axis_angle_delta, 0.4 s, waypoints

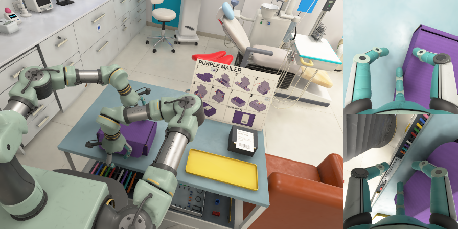R 371 -24 30, 0 0 -100, 100 -5 0, 58, tips 0 -38 146, 33 17 147, -32 17 147. L 602 -64 84, 10 -40 -91, -72 -66 20, 60, tips 0 38 147, 33 -19 147, -30 -22 147. Base. Camera -115 -286 809, 72 7 -69, 18 -98 9

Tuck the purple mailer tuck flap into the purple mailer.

right position: 0.4 0.0 1.7; rotation: -0.03 -1.00 0.00 2.0; gripper: 6.3; thumb: 0.0 0.0 0.0; index: 0.0 0.6 0.0; middle: -0.1 0.5 0.0
left position: 1.1 0.1 -0.3; rotation: 0.24 0.10 0.96 15.8; gripper: 6.0; index: 0.0 0.0 0.0; middle: -0.4 0.5 0.0
base: 0.0 0.0 0.0
